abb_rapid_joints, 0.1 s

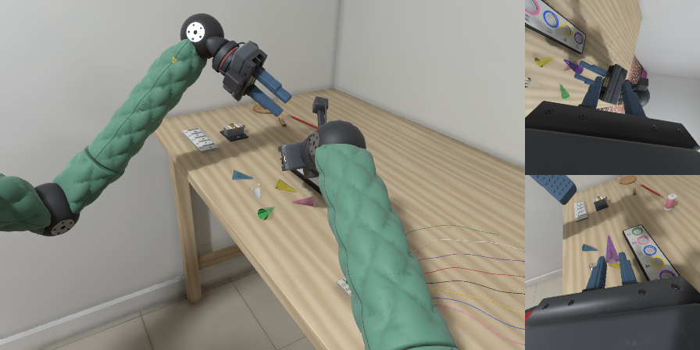R joints 62 19 -64 89 77 -45 161, 870 194 106, 26 83 -49, 96 -28 3, 23. L joints 40 26 -9 104 -108 88 44, 851 221 221, 41 -73 -55, -4 -61 79, 37. Torso joints 588. Camera 390 -387 482, 50 72 -49, 82 -57 0
T_ROB_R: MoveAbsJ [61.7,19.3,-63.5,89.4,77.4,-45.2,160.9], vmax, fine, tool0;
T_ROB_R: g_MoveTo 23.1;
T_ROB_L: MoveAbsJ [40.4,26.5,-9.1,104.2,-107.8,87.9,44.4], vmax, fine, tool0;
T_ROB_L: g_MoveTo 36.7;
Set_torso [587.7];

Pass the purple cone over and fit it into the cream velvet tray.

T_ROB_R: MoveAbsJ [56.8,24.7,-59.3,95.7,80.5,-39.3,157.8], vmax, fine, tool0;
T_ROB_R: g_MoveTo 0.0;
T_ROB_L: MoveAbsJ [40.7,24.4,-11.1,102.7,-107.2,89.1,46.9], vmax, fine, tool0;
Set_torso [586.8];
